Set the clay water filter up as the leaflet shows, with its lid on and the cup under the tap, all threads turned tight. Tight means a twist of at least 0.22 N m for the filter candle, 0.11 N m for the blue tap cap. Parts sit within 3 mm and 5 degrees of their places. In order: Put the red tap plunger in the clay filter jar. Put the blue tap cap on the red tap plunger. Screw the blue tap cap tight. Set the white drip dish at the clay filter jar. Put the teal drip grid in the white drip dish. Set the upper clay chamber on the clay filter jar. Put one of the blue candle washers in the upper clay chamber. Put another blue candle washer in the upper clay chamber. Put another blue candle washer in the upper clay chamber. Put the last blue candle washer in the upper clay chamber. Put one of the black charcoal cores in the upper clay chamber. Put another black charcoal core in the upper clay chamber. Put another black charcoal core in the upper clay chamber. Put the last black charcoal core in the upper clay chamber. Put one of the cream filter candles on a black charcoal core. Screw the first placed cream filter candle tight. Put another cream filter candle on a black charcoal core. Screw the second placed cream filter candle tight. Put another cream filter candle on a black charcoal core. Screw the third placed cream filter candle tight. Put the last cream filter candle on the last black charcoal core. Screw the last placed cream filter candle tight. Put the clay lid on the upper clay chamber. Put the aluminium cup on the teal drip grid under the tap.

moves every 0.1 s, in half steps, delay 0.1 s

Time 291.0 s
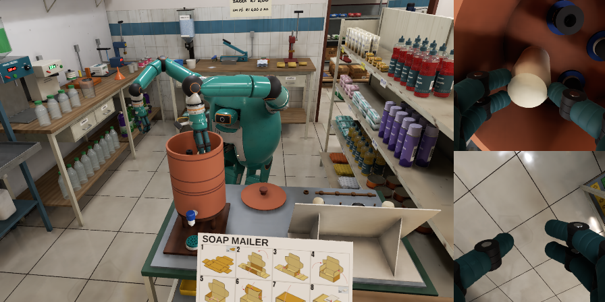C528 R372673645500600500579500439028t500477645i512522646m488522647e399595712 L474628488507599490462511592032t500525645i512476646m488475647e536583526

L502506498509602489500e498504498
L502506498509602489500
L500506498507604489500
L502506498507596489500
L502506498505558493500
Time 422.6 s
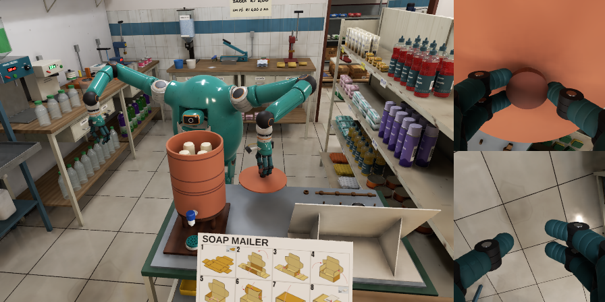C528 R324672613500600500592500462028t500477645i512522646m488522647e332595685 L534671526500600500463500593029t500523645i512477647m488477646e583597580

L493414473500456500500
L495416472500456500500
L495414474500454500500
L493414475500454498500
L493414473500454498500
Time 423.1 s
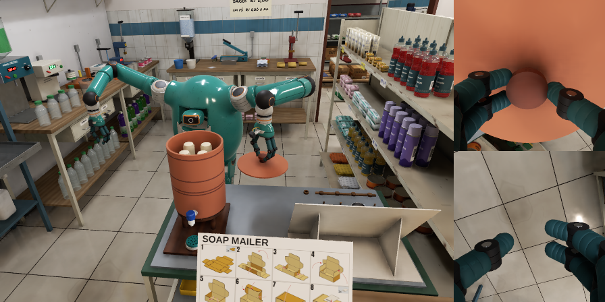C528 R324672613500600500592500462028t500477645i512522646m488522647e332595685 L532648519499600500427499568029t500523645i512477647m488477646e581597575

L493416473500456500500e474498463
L493416475500456500500e473494461
L493422479500460498500e472494465
L492436479502464498500e468492463
L492436481500466500500e471472479
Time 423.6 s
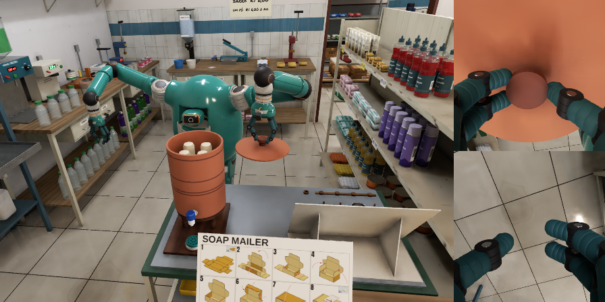C528 R324673613500600500592500462028t500477645i512522646m488522647e332595685 L530626512500600500405500531029t500523645i512477647m488477646e574597565

L492438481500468500500e473454491
L492438483498470498500e471446495
L487440477498466498500e463442492
L480436466500460500500e450438488
L471438455500456500500e435442479
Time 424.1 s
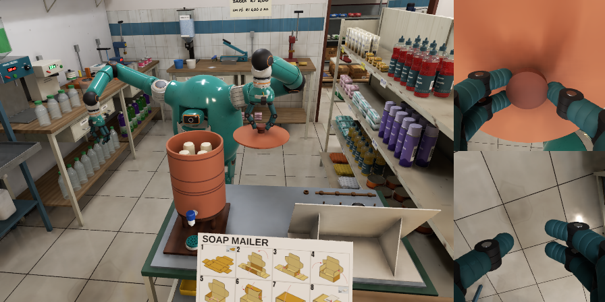C528 R324672613500600500592500462028t500477645i512522646m488522647e332594685 L528610506500600500400500499029t500523645i512477647m488477646e565585561

L462448448498456498500e422454471
L451460445498456498500e416464473
L440474449498454500500e410468474
L431482458498454500500e408476472
L422488469498454500500e410484474
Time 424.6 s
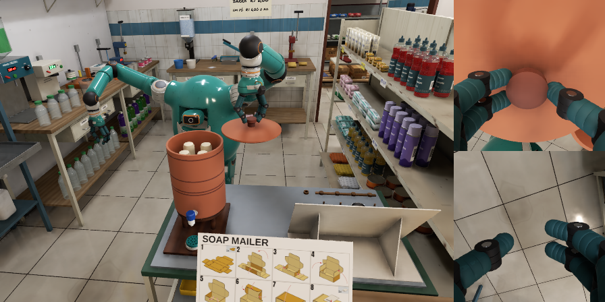C528 R324673613500600500592500462028t500477645i512522646m488522647e332595685 L517599492500600500410500457029t500523645i512477647m488477646e543573553

L417496481500456500500
L417498494500456500500
L416506504500454500500
L417508514498454500500
L418512522500454500500
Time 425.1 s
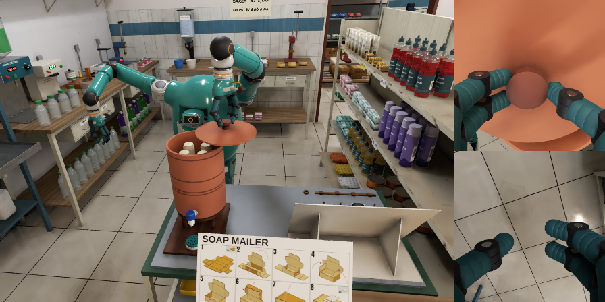C528 R324673613500600500592500462028t500477645i512522646m488522647e332594685 L494598487500600500436500423029t500523645i512477647m488477646e523571549

L421516527500454500500
L427520529500454500500
L435518532500456500500
L449516528500464502500
L466510522500474502500
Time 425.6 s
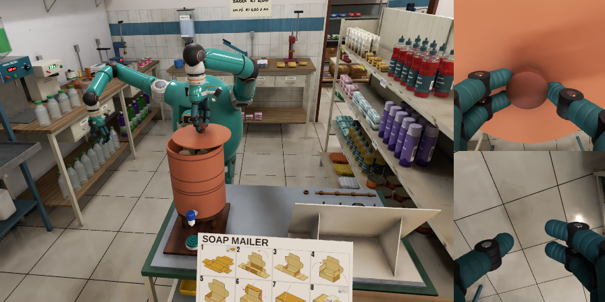C528 R324672613500600500592500462028t500477645i512522646m488522647e332594685 L473604494501600500475500403029t500523645i512477647m488477646e517571549

L482506514500482500500
hold
hold
hold
L500496502
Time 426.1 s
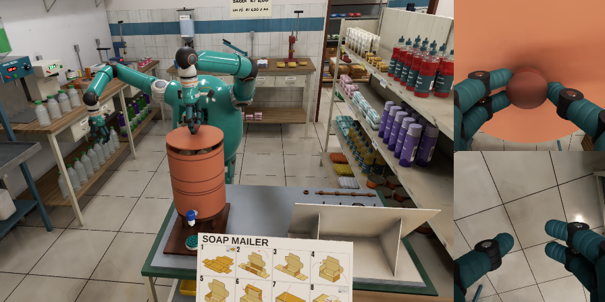C528 R324672613500600500592500462028t500477645i512522646m488522647e332594685 L468606497501600499489499401029t500523645i512477647m488477646e516570549

L498498502502500500500
L498502500
L498504500502500500500
L498506500e498498500
L496506500502500500500e494498501
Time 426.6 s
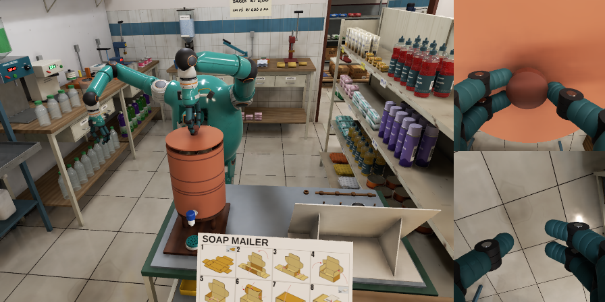C528 R324673613500600500592500462028t500477645i512522646m488522647e332594685 L468607497501600501489501401029t500523645i512477647m488477646e516571548

L498504502
L498502502t500481493i500516494m500515494
L500506502
L500508500
L500506500
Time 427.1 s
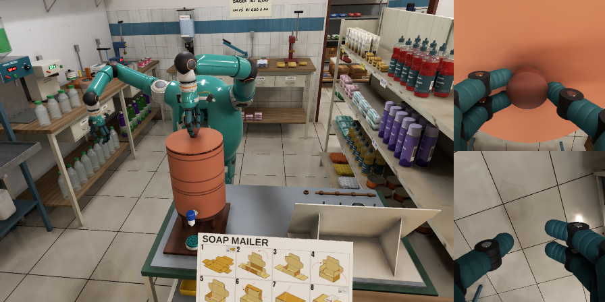C528 R324672613500600500592500462028t500477645i512522646m488522647e332595685 L467610497501600502488502401029t500523645i512477646m488477646e516571548

L500506502
L500506502
L500496502
hold
L500496500
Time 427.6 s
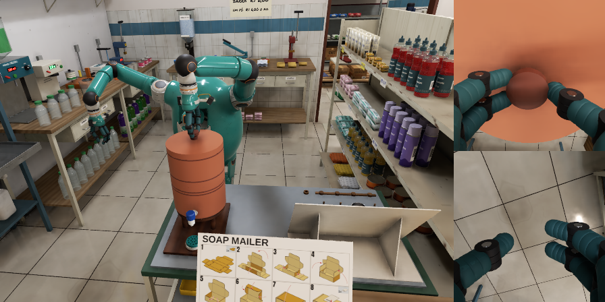C528 R324672613500600500592500462028t500477645i512522646m488522647e332595685 L467612497501600501489501401029t500523645i512477646m488477646e517571548

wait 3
L500500502t500483494i500514495m500513496
Lt500492498i500507499m500506499
Lt500501500i500499500m500499500
Lt500502500i500498500m500498500
L500500500t500503500i500497500m500497500
Lt500503500i500496500m500496500
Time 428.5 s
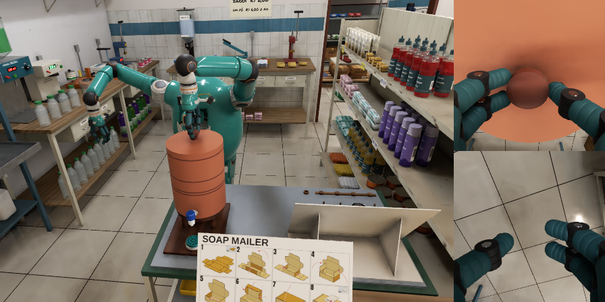C528 R324673613500600500592500462028t500477645i512522646m488522647e332595685 L467612497501600501489501401033t500525646i512475647m488476646e517571548

Lt500507500i500494500m500494500
Lt500505500i500496500
Li500497500
hold
hold
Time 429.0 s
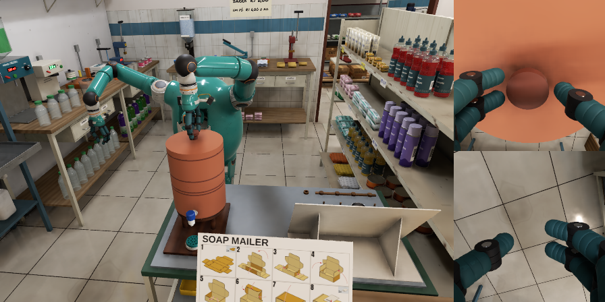C528 R324673613500600500592500462028t500477645i512522646m488522647e332595685 L467612497501600502489502401045t500532646i512469647m488469646e517572548

hold
R509486495t500494500i500506500m500506500 L500492500
R523470489t500485500i500515500m500515500 L500480500
R542448481t500481500i500519500m500519500 L500468504498500500500
R558430475 L503460508
R567416470t500492500 L507460523498500500500
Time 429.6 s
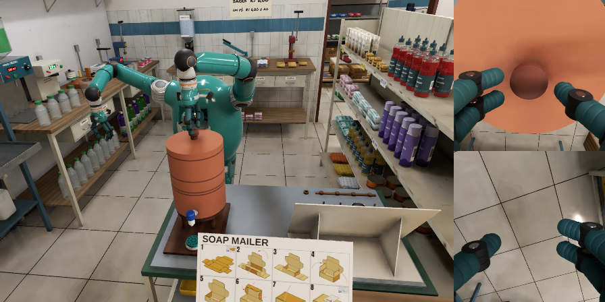C528 R331664610500600500592500462057t500462645i512536647m488536647e332594685 L467606497501600501489501401045t500532646i512469647m488469646e516570548

R575408467 L511464543
R579404467 L518470568
R578406465m500501500 L523480590
R576404465 L524486602
R576404465 L524488604
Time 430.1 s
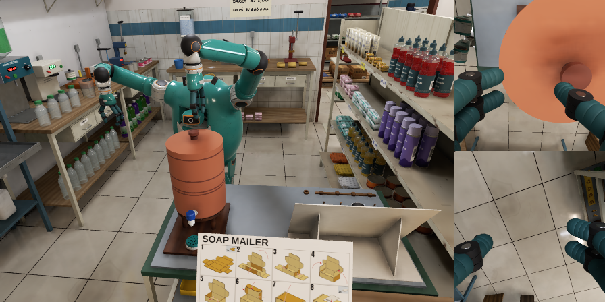C528 R351638601499600500592501462067t500457645i512541646m488541647e329594674 L471599515501600500488500401045t500532646i512469647m488469646e526565554

R576406465e499478407 L524490606e561484541
R576406465e509466404 L526490606
R577404467500500498500e521460403 L523490598
R577406467e532446416 L520492586
R571412468e545428438 L516492565
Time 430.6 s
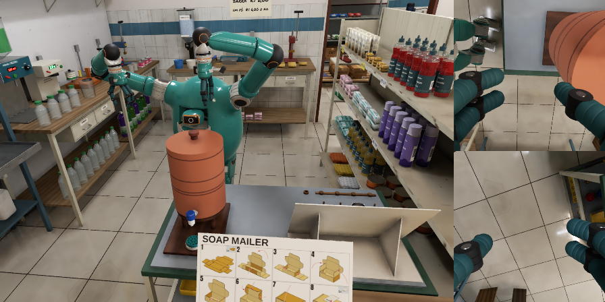C528 R373611593500600500593500462067t500457645i512541646m488542647e330588648 L477596543500600499488499401045t500532646i512469647m488469646e543561564

R561426471e547430456 L511498541
R546442479e539444473 L504496520
R529462487e529460487 L501498506
R513484492e514480496
hold
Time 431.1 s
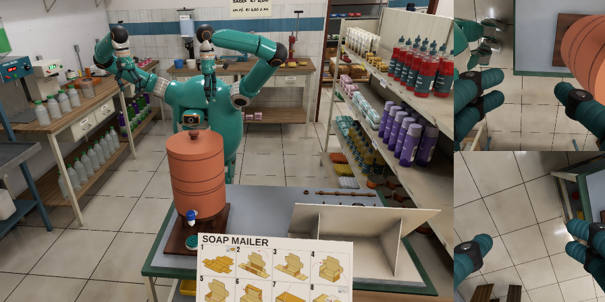C528 R386595587500600500592500462067t500457645i512541646m488542647e341571637 L479595551500600500488500401045t500532646i512469647m488469646e547560568

hold
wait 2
L500500500
B500501503
B500503512
B499507524
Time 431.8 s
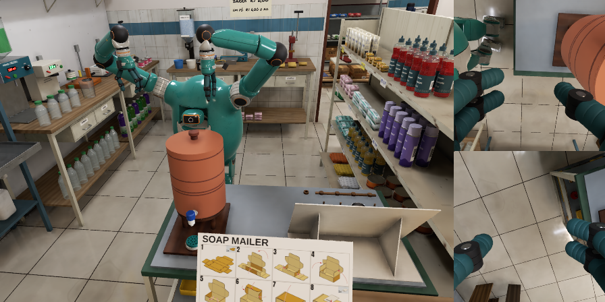C528 R386595587500600500593500462067t500457645i512541646m488542647e341571637 L479595551500600500489500401045t500532646i512469647m488469646e548560568

B499510536
B499513548
B498516558
B497518564
B497520569
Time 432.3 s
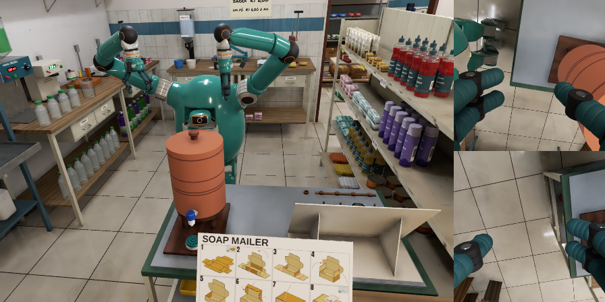C528 R399595576500600500597500475067t500457645i512541646m488542647e350571617 L496595552500600500502500400045t500532646i512469647m488469646e564560581

B497520574
B497520575
B497520573
B498519569
B498518564
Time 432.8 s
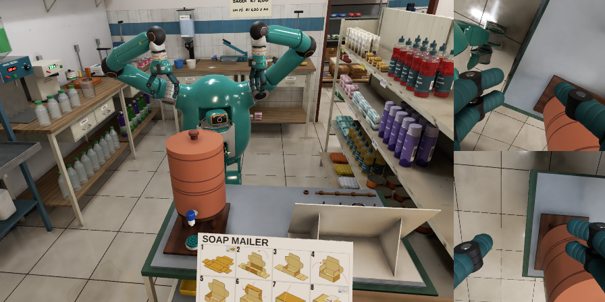C528 R434595559500600500600500505067t500457645i512541646m488542647e372571585 L534595565500600500531500405045t500532646i512469647m488469646e588560610

B498515555
B498513546
B499510535
R496500500 B499506523
B500502510
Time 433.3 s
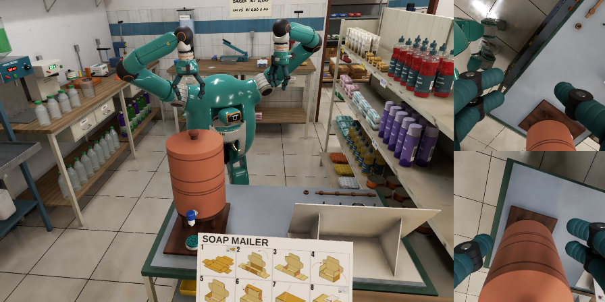C528 R460595553500600500597500524067t500457645i512541646m488542647e394571567 L556595580500600500550500413045t500532646i512469647m488469646e600560634

B501501507
B503503515
B506505528
B509508540
B511510551
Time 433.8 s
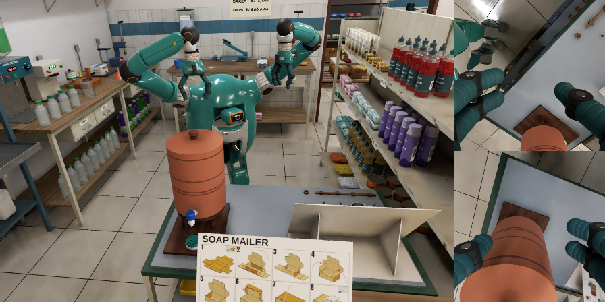C528 R466595551500600500595500531067t500457645i512541646m488542647e400571561 L561595584500600500555500417045t500532646i512469647m488469646e602560641

B512512560
B513513567
B514514571
B515515574
B515514573
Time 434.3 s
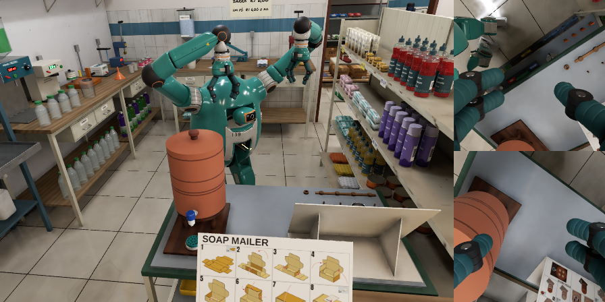C528 R498595545500600500585500552067t500457645i512541646m488542647e431571538 L582595598500600500573500432045t500532646i512469647m488469646e609560664

B514514571
B513513567
B512511560
B511510553
B509508542
